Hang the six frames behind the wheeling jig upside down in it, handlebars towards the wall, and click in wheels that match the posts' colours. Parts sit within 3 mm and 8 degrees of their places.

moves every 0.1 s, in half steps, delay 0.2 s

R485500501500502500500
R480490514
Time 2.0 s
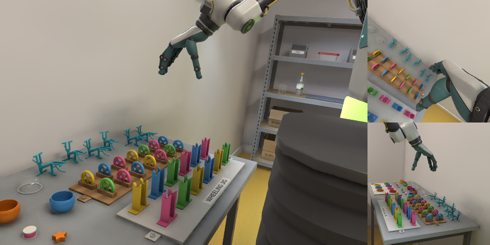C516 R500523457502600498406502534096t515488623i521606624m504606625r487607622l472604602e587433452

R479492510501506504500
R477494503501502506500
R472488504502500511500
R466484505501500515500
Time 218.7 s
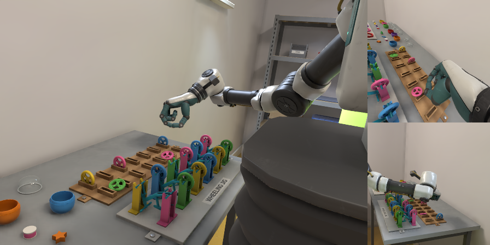C516 R496568466488592462403482486000t518540606i519552608m507544568r490541561l478540555e577526433

R501482496517476506500
R501482496517476506500
R501482494517476506500
R501484494515478505500
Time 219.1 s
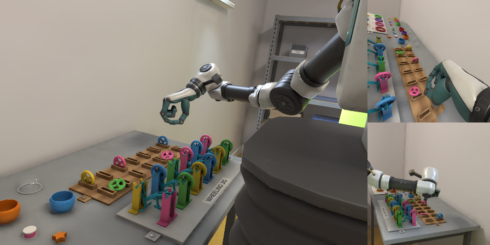C516 R496566466489595472407480468000t518540606i519552608m507544568r490541561l478540555e576525434

R501484496513480505500
hold
R501494496504496501500
hold
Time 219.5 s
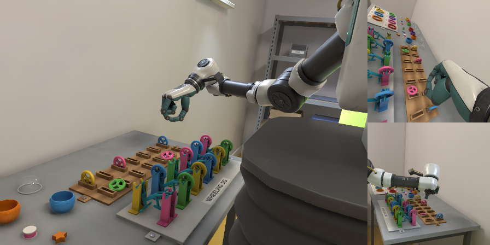C516 R496563466489597480414481453000t518540606i519552608m507544568r490541561l478540555e574524435

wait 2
Rt500501501i500500502m500500501
Rt500493508i498511511m499497509
Rt500475518i498530518m498511538r500500502l501500501
Rt499456517i502543515m498539553l501499502
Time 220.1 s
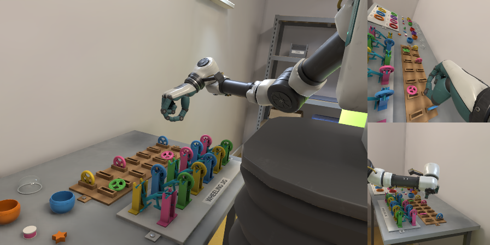C516 R496563466489597480414481453000t518540606i519552608m507544568r490541561l478540555e574524435

Rt497458509i503538506m500562545r500501503l501498503
Rt498472500i506524499m501553521r500500502l500499503
Rt499487497i504511497m502526504r500500502
Rm501510499
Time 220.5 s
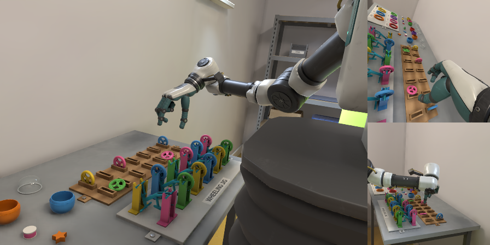C516 R496563466489597480414481453070t516501626i519595627m504576622r490542563l479539557e574524435

Rr500499501l500500501
Rr500499501
hold
Rm500501500r500499501
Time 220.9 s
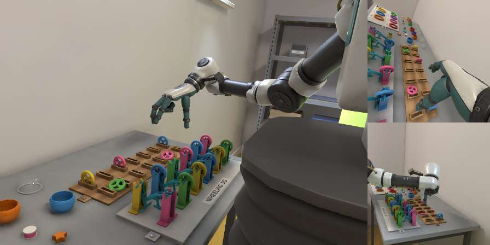C516 R496563466489597480414481453096t515488623i523606624m506605625r490541565l479539559e574524435

R501498496504494501500t500512501i500484501m500488500
R501502494508486502500
R500508490512478503500t499514501i500486501m500488500
R501512488516472503500t499510500i500488500m500488500
R501514488518470502500t500511500i500488500m500488500
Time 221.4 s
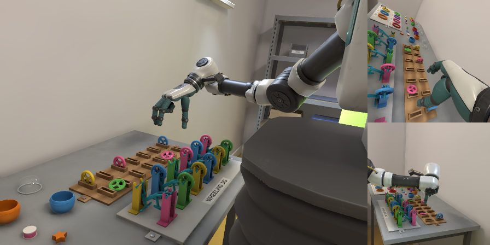C516 R496564466490598483417482447079t516498624i523591625m506595625r490540566l479539559e574524435

R503514488518468502500t500511500i500490500m500488500
R503514488518468504500t500512500i500488500m500488500
R503514488518468504500t500511500i500488500m500488500
R503514488518470504500t500510500i500488500m500488500
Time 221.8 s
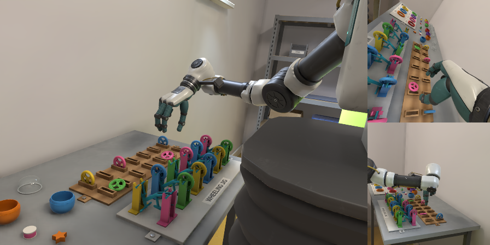C516 R497568464491599492430488430053t515511624i523578626m506581625r490540566l479539559e571524434

R503514488518470502500t500510500i500494500m500489500
R503512488516472502500t500510500i500496500m500495500
R502510490514476501500t500500499
R502506492510484502500t501504499i500496499m500497499r500500499l500500499
